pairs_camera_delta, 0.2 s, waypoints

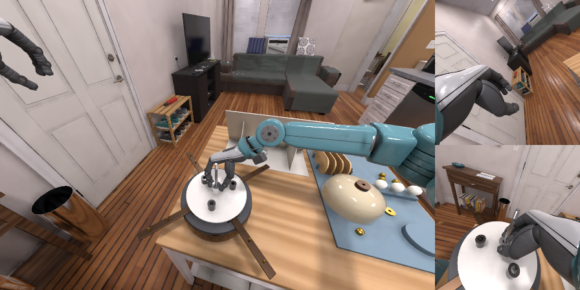R -3 122 446, -20 94 27, -88 -30 37, 20, tips 15 29 124, 21 64 125, 4 65 125. L -387 -148 310, -1 52 86, 5 86 -51, 33, tips 15 -23 124, 21 -71 125, 4 -71 125. Base. Head 0 39. Camera 543, 0 -78 -63

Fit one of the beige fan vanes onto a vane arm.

R: position x=+0 y=+0 z=+0 rotation rx=+0.0 ry=+11.6 rz=+9.3 grip=-15 thumb thumb_x=+1 thumb_y=+14 thumb_z=-4 index index_x=-1 index_y=-9 index_z=-2 middle middle_x=+0 middle_y=-5 middle_z=-2 | L: position x=+0 y=+0 z=+0 grip=-1 thumb thumb_x=+0 thumb_y=+1 thumb_z=+0 index index_x=+0 index_y=+0 index_z=+0 middle middle_x=+0 middle_y=+0 middle_z=+0 | base forward=+0 left=+0 turn_left=+0.0 | head pan=-0.1 tilt=+0.1
